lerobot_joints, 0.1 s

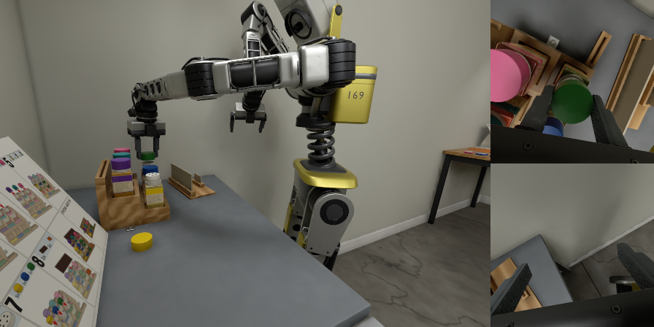R joints 142 -7 -132 135 -60 67 0, 254 -164 253, 12 -64 -76, -98 -19 0, 110. L joints 82 2 -88 43 84 -77 -4, 593 17 165, 9 -10 -99, -71 -70 0, 46. Torso joints 487. Base. Camera 219 773 344, 3 -97 -25, -100 -5 4
{"right_j1.pos": 142.4, "right_j2.pos": -7.4, "right_j3.pos": -131.9, "right_j4.pos": 134.6, "right_j5.pos": -59.8, "right_j6.pos": 66.8, "right_j7.pos": 0.1, "right_grip.pos": 100, "left_j1.pos": 81.8, "left_j2.pos": 1.9, "left_j3.pos": -88.1, "left_j4.pos": 43.0, "left_j5.pos": 83.9, "left_j6.pos": -77.2, "left_j7.pos": -4.1, "left_grip.pos": 42, "t1.pos": 487.5, "forward.pos": 0.0, "left.pos": 0.0, "turn_left.pos": 0.0}

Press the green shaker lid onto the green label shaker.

{"right_j1.pos": 142.4, "right_j2.pos": -7.4, "right_j3.pos": -131.9, "right_j4.pos": 134.6, "right_j5.pos": -59.9, "right_j6.pos": 66.8, "right_j7.pos": 0.1, "right_grip.pos": 100, "left_j1.pos": 81.2, "left_j2.pos": 1.5, "left_j3.pos": -88.2, "left_j4.pos": 42.2, "left_j5.pos": 83.7, "left_j6.pos": -76.7, "left_j7.pos": -4.6, "left_grip.pos": 33, "t1.pos": 487.5, "forward.pos": 0.0, "left.pos": 0.0, "turn_left.pos": 0.0}
